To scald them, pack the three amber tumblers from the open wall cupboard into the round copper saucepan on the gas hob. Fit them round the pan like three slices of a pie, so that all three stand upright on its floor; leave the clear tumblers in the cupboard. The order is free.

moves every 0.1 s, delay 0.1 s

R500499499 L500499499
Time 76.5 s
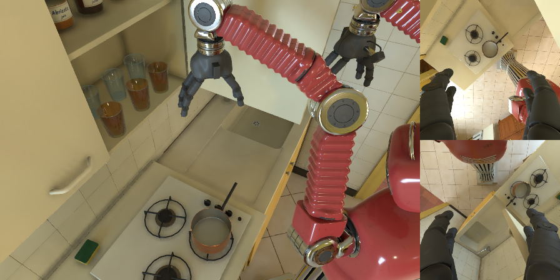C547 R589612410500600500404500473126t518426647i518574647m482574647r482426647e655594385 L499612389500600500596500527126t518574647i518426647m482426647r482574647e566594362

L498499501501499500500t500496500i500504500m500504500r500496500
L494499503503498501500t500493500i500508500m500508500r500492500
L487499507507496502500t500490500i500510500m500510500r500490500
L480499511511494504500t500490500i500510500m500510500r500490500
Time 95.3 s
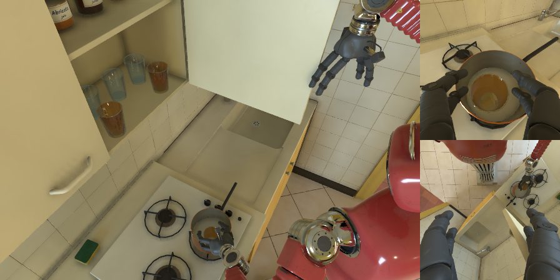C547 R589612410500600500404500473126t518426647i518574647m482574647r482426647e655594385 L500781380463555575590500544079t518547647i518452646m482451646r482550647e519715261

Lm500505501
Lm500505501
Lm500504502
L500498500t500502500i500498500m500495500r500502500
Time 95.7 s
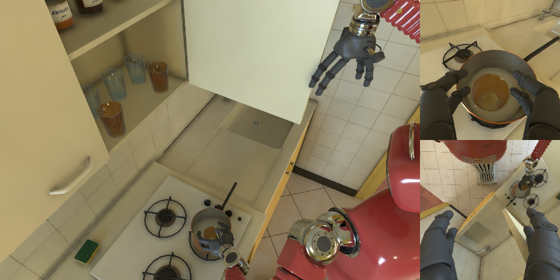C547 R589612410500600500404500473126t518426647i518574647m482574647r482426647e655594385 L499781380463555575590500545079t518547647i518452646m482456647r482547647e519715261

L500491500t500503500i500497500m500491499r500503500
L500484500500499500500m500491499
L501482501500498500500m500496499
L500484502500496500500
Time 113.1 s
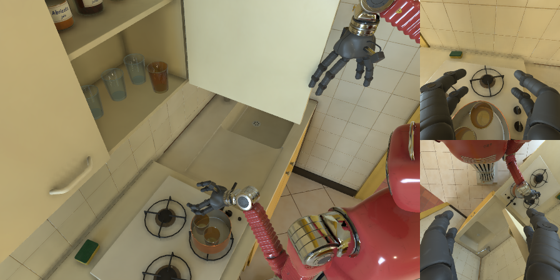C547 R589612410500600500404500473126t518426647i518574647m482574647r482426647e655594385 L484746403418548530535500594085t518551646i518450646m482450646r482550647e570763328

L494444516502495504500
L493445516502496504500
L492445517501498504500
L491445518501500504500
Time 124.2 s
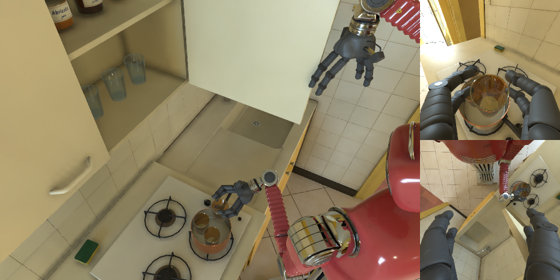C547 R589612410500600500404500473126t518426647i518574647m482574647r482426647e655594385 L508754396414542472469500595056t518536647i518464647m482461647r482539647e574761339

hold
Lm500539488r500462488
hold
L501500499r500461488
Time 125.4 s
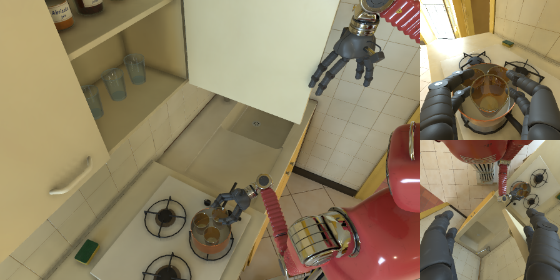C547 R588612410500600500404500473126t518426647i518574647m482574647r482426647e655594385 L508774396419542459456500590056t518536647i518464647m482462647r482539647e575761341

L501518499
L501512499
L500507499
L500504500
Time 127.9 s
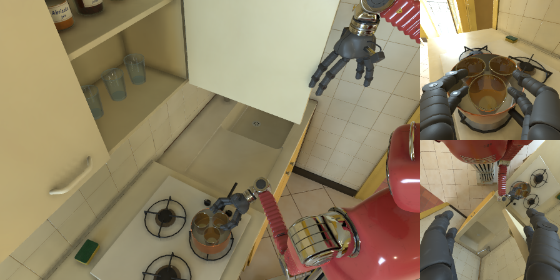C547 R589612410500600500404500473126t518426647i518574647m482574647r482426647e655594385 L508781396419542459454500589080t518548647i518453647m482453647r482545648e576761341

Lr500516498
Lr500514498
Lr500510498
Lr500505499
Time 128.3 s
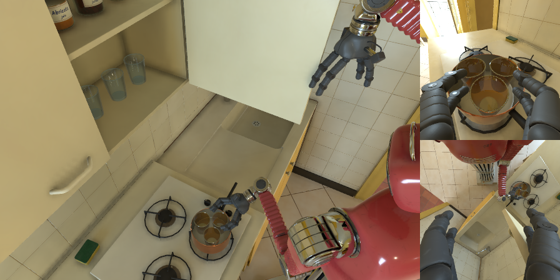C547 R589612410500600500404500473126t518426647i518574647m482574647r482426647e655594385 L508781396419542458454499589082t518549647i518451647m482451647r482553648e576761341

Lr500501500
Lr500496501
Lr500492501
Lr500490501
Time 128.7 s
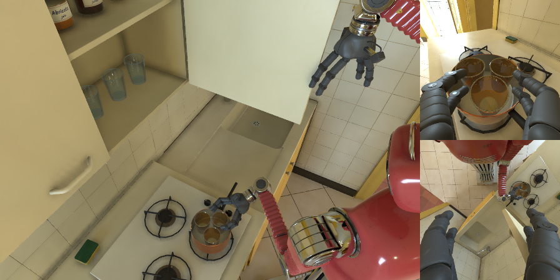C547 R589612410500600500404500473126t518426647i518574647m482574647r482426647e655594385 L508781396419542459454499589082t518549647i518451647m482451647r482550648e576761341

Lr500489501
Lr500493500
Lr500499500
Lr500508499
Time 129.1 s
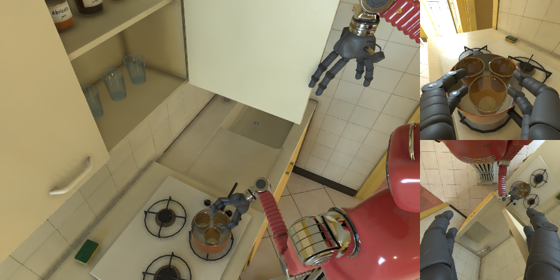C547 R589612410500600500404500473126t518426647i518574647m482574647r482426647e655594385 L508781396419542459454500589082t518549647i518451647m482451647r482541649e576761341

Lr500513498
Lt500504500i500497500m500496500r500516499
Lr500516498
Lt500503500i500497500r500515498
Lr500514498
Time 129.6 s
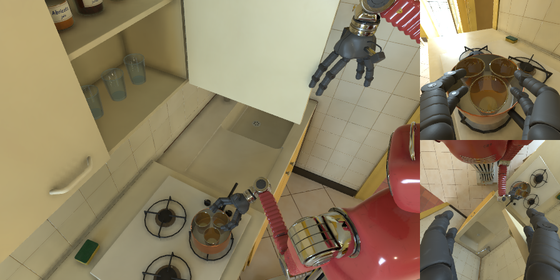C547 R589612410500600500404500473126t518426647i518574647m482574647r482426647e655594385 L508781396419542458454499589088t518552647i518449647m482448647r482551648e576761341

Lr500511499
Lr500507500
Lr500504501
Lr500500501
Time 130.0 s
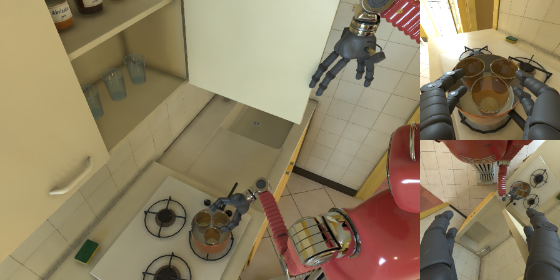C547 R589612410500600500404500473126t518426647i518574647m482574647r482426647e655594385 L508780396419542458454499589089t518553647i518448647m482448647r482554648e576761341

Lr500497501
Lr500496501
Lr500496500
Lr500496499
Lr500500498
L500497500t500498500i500502500m500502500r500510497
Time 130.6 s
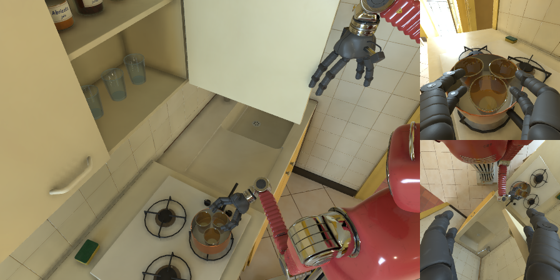C547 R589612410500600500404500473126t518426647i518574647m482574647r482426647e655594385 L508781396419542459454499589089t518553647i518448647m482448647r482547649e576761341

L501489500r500507498
L501482500r500502499
L500480499500501500500t500496500i500505500m500505500r500494500
L500476499500504500500t500491500i500512500m500512500r500486500
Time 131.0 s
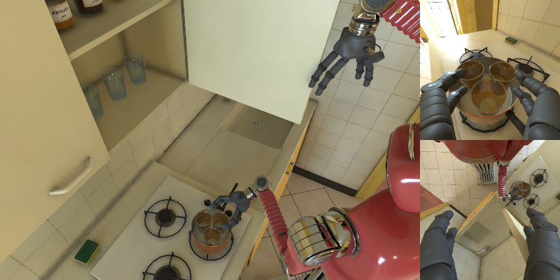C547 R589612410500600500404500473126t518426647i518574647m482574647r482426647e655594385 L508775396419543459455500589084t518550647i518450647m482450647r482551647e576761341

L500468499500507500500t500501500i500499500m500499500r500500499e496502492
L500461499500509500500t500503500m500496500r500503500e494502492
L500461499500508500500r500506500e495501495
L500467499499506501500
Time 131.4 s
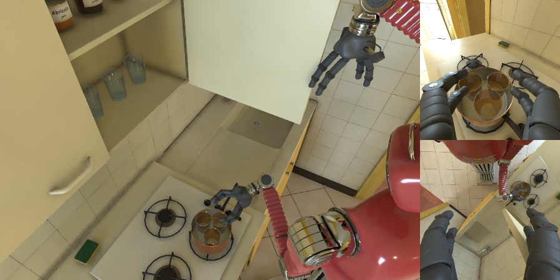C547 R589612410500600500404500473126t518426647i518574647m482574647r482426647e655594385 L508763396416543468464500593083t518550647i518451647m482451647r482549647e575761339

L500475499499504501500
L500485499
L499493499
L500497500
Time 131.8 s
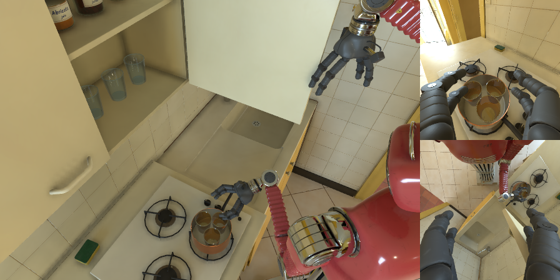C547 R589612410500600500404500473126t518426647i518574647m482574647r482426647e655594385 L508754396414542471469500595085t518550647i518450647m482450647r482550647e574761339

hold
hold
L500499499
hold
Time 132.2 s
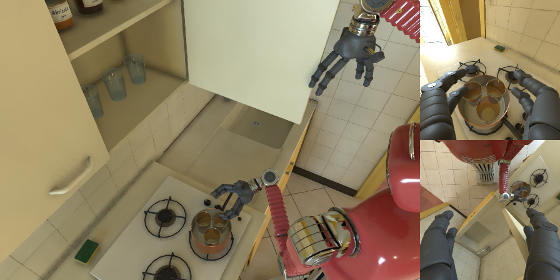C547 R589612410500600500404500473126t518426647i518574647m482574647r482426647e655594385 L508754396414542471468500595085t518550647i518450647m482450647r482550647e574761340

hold
hold
hold
hold
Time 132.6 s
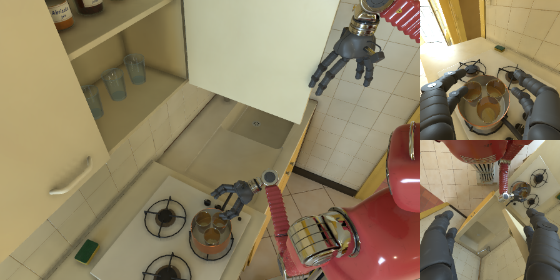C547 R589612410500600500404500473126t518426647i518574647m482574647r482426647e655594385 L508754396414542471468500595085t518550647i518450647m482450647r482550647e574761340

hold
hold
hold
hold
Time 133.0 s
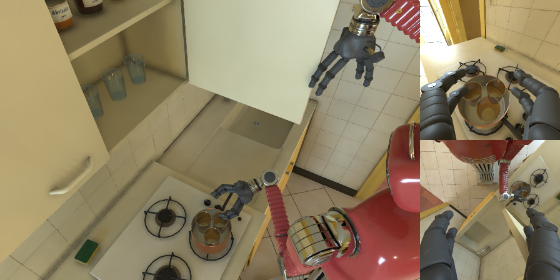C547 R589612410500600500404500473126t518426647i518574647m482574647r482426647e655594385 L508754396414542471468500595085t518550647i518450647m482450647r482550647e574761340

done
